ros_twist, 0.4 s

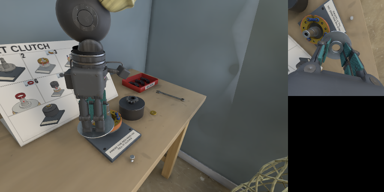R 857 -212 136, 0 0 -100, 5 100 0, 40. Camera 804 76 375, -20 -84 -50, -98 18 10

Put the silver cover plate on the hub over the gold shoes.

twist: {linear: {x: -0.043, y: -0.168, z: 0.035}, angular: {x: 0.00, y: 0.00, z: 0.00}}
gripper: {position: 0.035}
